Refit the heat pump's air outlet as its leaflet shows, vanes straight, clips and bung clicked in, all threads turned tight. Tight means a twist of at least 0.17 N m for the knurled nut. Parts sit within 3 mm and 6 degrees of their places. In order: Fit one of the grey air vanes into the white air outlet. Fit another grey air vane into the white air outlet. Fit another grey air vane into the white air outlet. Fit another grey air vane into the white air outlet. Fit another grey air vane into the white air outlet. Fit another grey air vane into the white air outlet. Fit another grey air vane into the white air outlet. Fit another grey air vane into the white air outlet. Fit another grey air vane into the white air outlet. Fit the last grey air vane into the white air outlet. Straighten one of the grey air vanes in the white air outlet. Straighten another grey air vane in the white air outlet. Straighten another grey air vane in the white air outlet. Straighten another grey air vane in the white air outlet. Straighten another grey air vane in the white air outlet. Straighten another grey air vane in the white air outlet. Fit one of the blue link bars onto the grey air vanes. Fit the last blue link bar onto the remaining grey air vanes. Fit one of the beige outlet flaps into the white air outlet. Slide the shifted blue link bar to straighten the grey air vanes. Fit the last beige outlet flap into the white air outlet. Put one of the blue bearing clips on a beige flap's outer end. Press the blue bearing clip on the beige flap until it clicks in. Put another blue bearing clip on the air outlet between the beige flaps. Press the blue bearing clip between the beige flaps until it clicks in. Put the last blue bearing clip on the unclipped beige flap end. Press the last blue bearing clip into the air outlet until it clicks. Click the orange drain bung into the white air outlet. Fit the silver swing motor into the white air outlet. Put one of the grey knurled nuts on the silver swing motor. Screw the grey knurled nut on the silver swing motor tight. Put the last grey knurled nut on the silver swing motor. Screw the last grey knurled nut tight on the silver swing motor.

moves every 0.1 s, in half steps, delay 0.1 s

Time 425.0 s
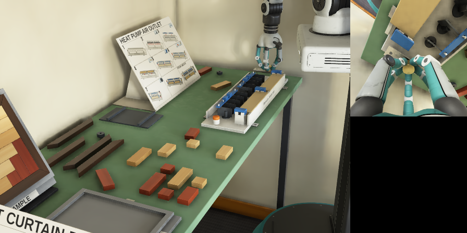C524 R597659735500600500428500569022t500482646i517494646m511516646r488516646l482493646e611504694

Ri485506492r512484489
R502500499500498500500
R500504500
R499508498500496500500
R501508497500494500500
R502508499
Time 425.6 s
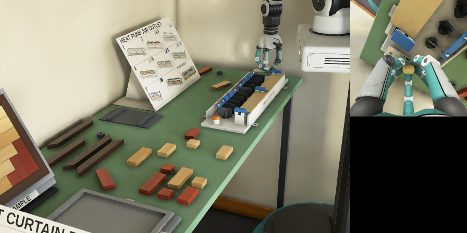C524 R597661735500600500426500567022t500482646i517494646m511516646r488516647l482493646e611505695

R502508499i484505491m489485490r513484489l517507490
R500510500
R499510498
R501508497
R502498499
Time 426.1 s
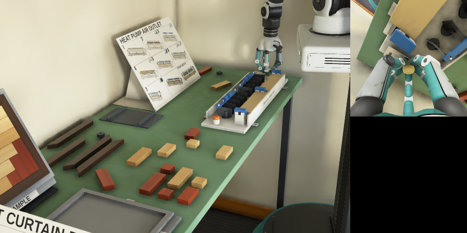C524 R597663735500600500426500567022t500482646i517494646m511515646r488516647l482494646e610507697

hold
hold
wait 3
R501492497
R501484497
R499482498
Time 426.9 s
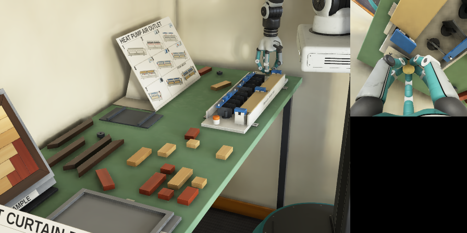C524 R597662735500600500426500567022t500482646i517494646m512515646r488516647l482494646e610506696

R500484500
R502488499
hold
hold
hold
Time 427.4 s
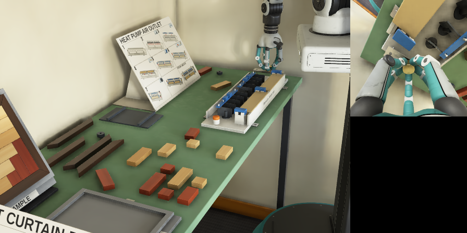C524 R597659735500600500426500567022t500482646i517494646m512515646r488516647l482494646e611504694

R499502498
R499504498501502502500
R500506500501504502500
R502508499500504500500
R502510499502504499500
R500508500
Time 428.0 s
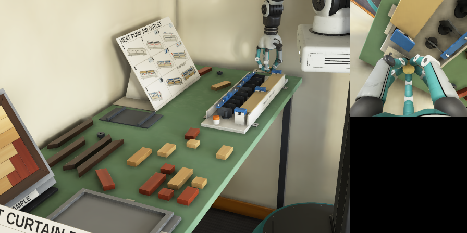C524 R597661735499600500427500569022t500482646i517494646m512515646r488516647l482494646e611505695

R500508500
R501508497
R501508497
R500510500
R500510500
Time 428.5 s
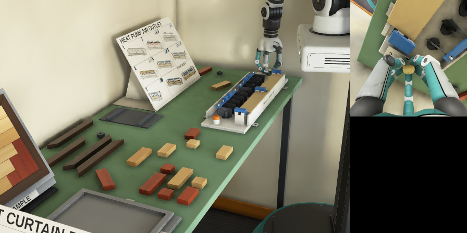C524 R597664735500600501428499569022t500482646i517494646m512515646r488516647l482494646e610507697

R500508500
R501508497
R501508497
R499506498i485507491m487486490r512483489
R500502500
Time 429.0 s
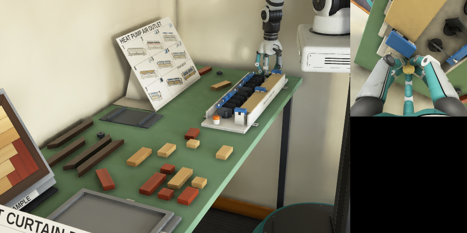C524 R597667735500600501428499569022t500482646i517494646m512515647r488516647l482494646e609509699

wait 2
Rt500506497i492503496m493493495r506491495l509503496
Rt500499500i499500500m500499500r500499500l501500500
Ri501500500m500501500r500501500l499500500
R501500497m500501500r500501500
Rt500500499i501500499m500501499r500501499l499500499
Rt500499499r499501499
Rt500495500i505499500m503504500r497503500l496499500
R500496500t500491501i508498501m505507500r495507500l491497500
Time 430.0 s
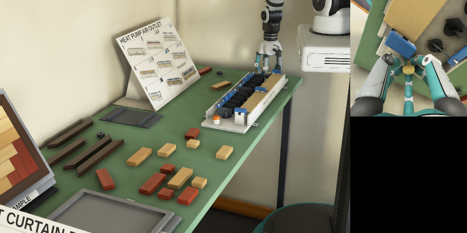C524 R597667735500600501428499569027t500480646i519493646m513517647r487519647l480493646e609509699

R500488500t500489501i511497501m507509500r494508500l489497500
R498476501t500489500i512496500m507509500r494509500l489497500
R485464506t500491500i509497500m505507500l492498500
R465458515i506498500r497504500
R430468530
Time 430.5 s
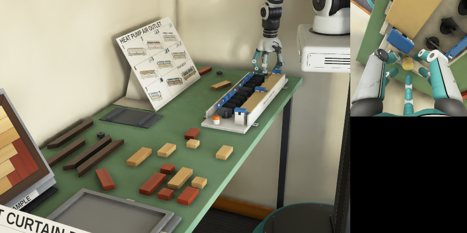C524 R594661736500600501428499569055t500464647i533489647m521529646r479529647l466489646e609506695

R399486548
R378498557
R372500558
R372498558
R380500556
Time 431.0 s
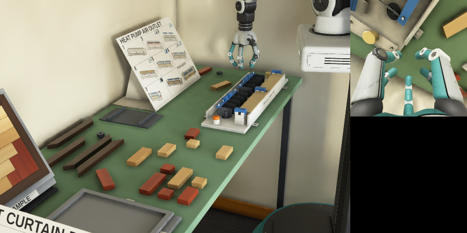C524 R568658748500600501428500569058t500463647i535489647m522530646r478530647l465489646e597512697

R405512544
R436524529
R469526515
R491520505
R500510500
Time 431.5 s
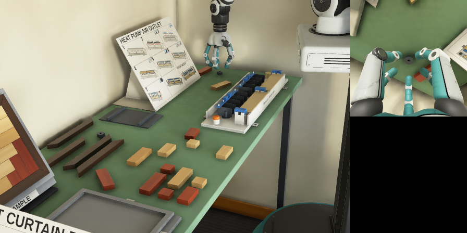C524 R546663759500600500428500569058t500463647i535489647m522530647r478530647l465489646e586526702

hold
R501498497500500500500
hold
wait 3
R503498498
hold
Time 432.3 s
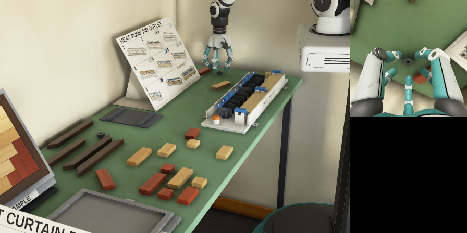C524 R546664759500600500428500569058t500463647i535489647m522530647r478530647l465489646e586526702

hold
R502496499
hold
hold
R501504497t500504500i496501500m498497500r502497500l503501500
R501512497t500508500i493502500m496495500r504494500l506502500
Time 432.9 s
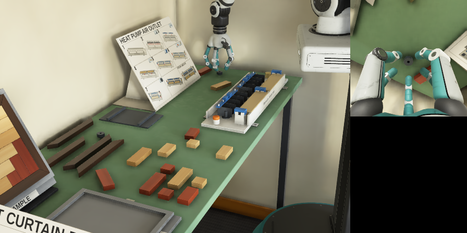C524 R546664759500600500428500569058t500463647i535489647m522530647r478530647l465489646e586526702

R502520499t500510500i490503500m494492500r506492500l509503500
R502524499t500508500i490504500m493491500r507491500l510503500
R503522498t500506500i495502500m497496500r503496500l504501500
R503514496t500504500i496502500m497496500r503496500l505501500
R501506497t500503499i496501499m498497499r502497499l503501499
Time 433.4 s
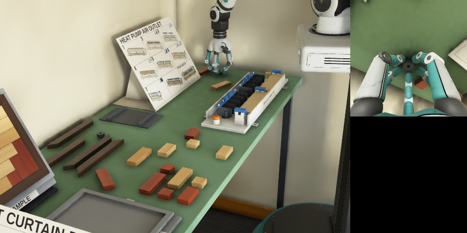C524 R546670759500600500428500569035t500475647i524492647m515521647r485521647l475492646e585530704

Rt500507497i490503496m494492496r506491496l509503496
R502498499t500501500i499500500m499499500r501499500l502501500
Rr499501501l500500501
hold
Rt500502501i498500501m500499501r501499501l500500501
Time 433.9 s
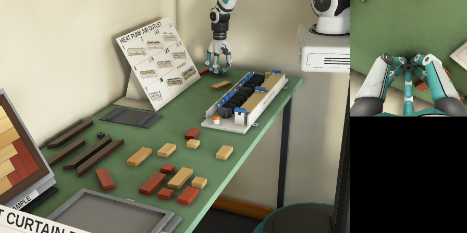C524 R546671759500600500428500569028t500478646i521493646m513518646r487518646l479493646e584530704

Rt500506500i494502500m497496500r504495500l504501500
Ri495502500m495493500r504494500l508502500
Rt500506500i494502500m497496500l505501500
Rt500501499i499500499m500500499r500500499l505502500
Rt500506497i493503496m496494496r505493496l505502497
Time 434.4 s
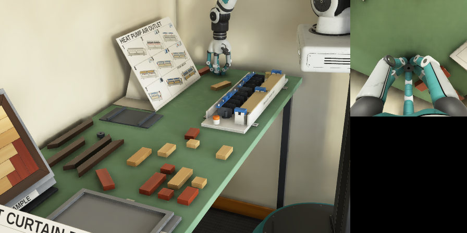C524 R546671759500600500428500569021t500481648i517494648m511515648r489515648l483494647e584530704

Rt500511494i486505492m491488492r509487492l512504493
Rt500514492i481506489m488483489r513482488l517505489
Ri482506489r512483488
hold
hold
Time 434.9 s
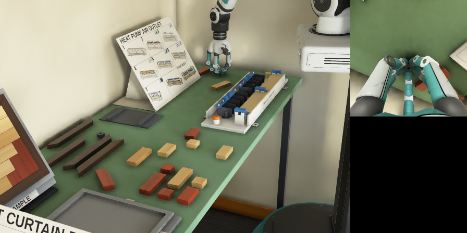C524 R546671759500600500428500569019t500483647i516494646m510514646r490515647l484495646e584530704

Rr511483489
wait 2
R503488498
R510474494
R534452483500498500500
R561438470500496500500
R595450456500494500500
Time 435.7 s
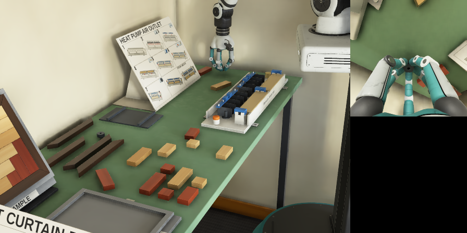C524 R551664757500600500427500568019t500483647i516494646m510514646r490515647l484495646e587525702

R620472444500492500500
R627488440500492500500
R615496444500494500500
R585504459499496498500i483507490m491484490r510483489l516506490
R551508476499496498500
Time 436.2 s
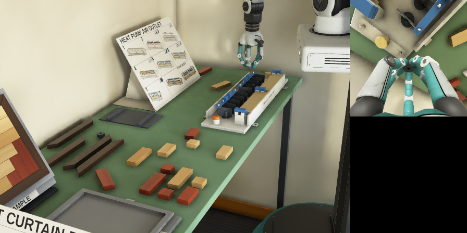C524 R581659743499600501423499564019t500483647i515494646m510514646r490515647l484495646e602509696

R523512487
R507512496
R502508499
hold
hold
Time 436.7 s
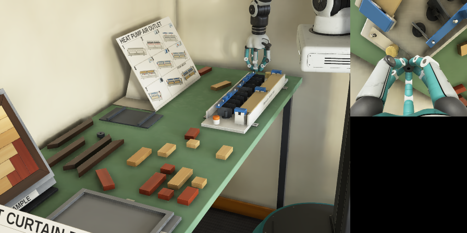C524 R585661741500600500422500563019t500483647i516495647m510514646r490515647l484495646e605509697

hold
R501500497
R502502499
R502504499i484508490l517506489
R500504500
R500504500
R500506500
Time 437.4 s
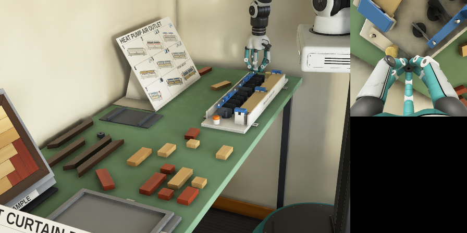C524 R585663741500600500422500563019t500483647i516495647m510514647r490515647l484495646e604510698

R502508499
R502508499
R502506499
R501506497
R501508497
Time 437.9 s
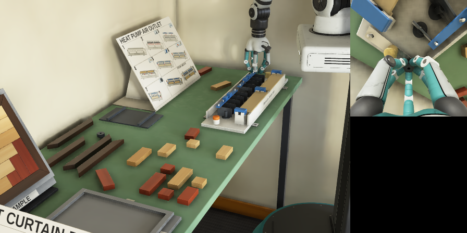C524 R585665741500600500422500563019t500483647i516495647m510514647r490515647l484495646e604511699

R502508499
R502506499
hold
hold
R502498499
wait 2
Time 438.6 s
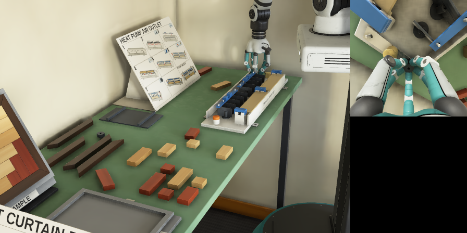C524 R585666741500600501422500563021t500482647i517495647m511515647r490515647l483494646e603512700

hold
Rt500508496i490504494m494490494r506489494l510503494
Rt500501499i498501499m499498499r501498499l502501499
Rt500499500i501500500m500501500r500501500l499500500
Rr500501500
Rt500499500m500500499r499500500l499500500
Ri501500500m501500500r499500500
Rt500496499i503499499m502503499r498502499l497499499
Ri504499499r498503499
Rt500498500i503499500m502502500l498499500
Rr499501500
R499498498l499500501
